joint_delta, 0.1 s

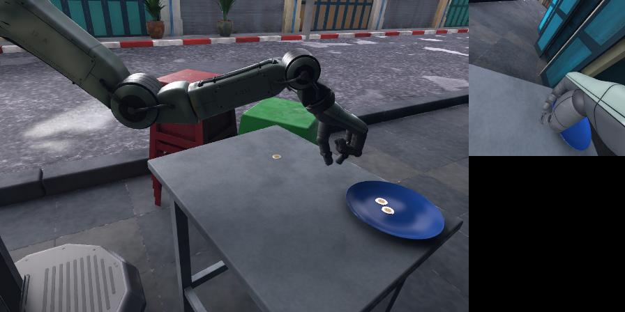R joints 26 42 67 3 -70 -7, 779 -310 767, 2 -4 -100, 94 -33 3, 0, tips 20 42 148, 22 70 149, 8 52 88, -13 49 79. Torso joints 476. Camera 260 -750 1124, 40 77 -50, 89 -45 3

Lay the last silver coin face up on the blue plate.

R488472558548444435504t500497501i500504501m500500501r500500501
